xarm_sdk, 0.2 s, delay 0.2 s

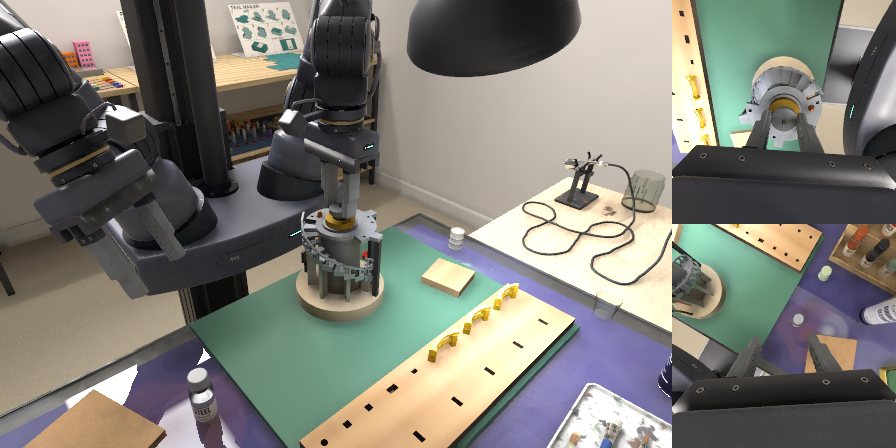R 363 -260 199, 35 25 -91, 57 -82 0, 61. L 354 21 179, 0 -1 -100, -100 0 0, 33. Base. Camera 795 -361 488, -66 56 -51, 65 76 0
right.set_servo_cartesian([362.8, -260.1, 198.8, -179.7, -25.1, 34.7])
right.set_gripper_position(474)
left.set_servo_cartesian([354.0, 21.2, 178.9, -179.9, -0.5, -89.9])
left.set_gripper_position(254)
base.move(0.0, 0.0, 0.0)

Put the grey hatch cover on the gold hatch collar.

left.set_servo_cartesian([354.2, 21.2, 169.5, -179.9, -0.5, -89.9])
left.set_gripper_position(245)
base.move(0.1, -0.1, 0.0)
